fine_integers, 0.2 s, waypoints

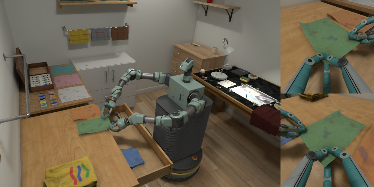R 740 -85 815, 64 56 -53, 37 -83 -42, 0, tips 0 -1 147, 5 7 148, -13 8 144. L 740 43 815, 64 -56 -53, -37 -83 42, 1, tips 0 0 146, 6 -7 148, -13 -9 142. Base. Camera 1134 1197 1822, -42 -76 -50, -89 46 4
73968,-8520,81477,-23320,-2261,-10618,26,0,-101,14664,466,703,14811,-1255,811,14351,74044,4303,81511,23290,-2245,10657,67,0,4,14625,554,-703,14838,-1331,-889,14212,0,0,0

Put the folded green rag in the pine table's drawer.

73495,-8503,83140,-23442,-1686,-10831,2941,0,2489,12825,-2714,-1583,11764,1009,-607,12657,73535,4175,83192,23422,-1666,10857,2627,0,-2512,12820,-2698,1542,11784,646,350,12845,-3,14,0
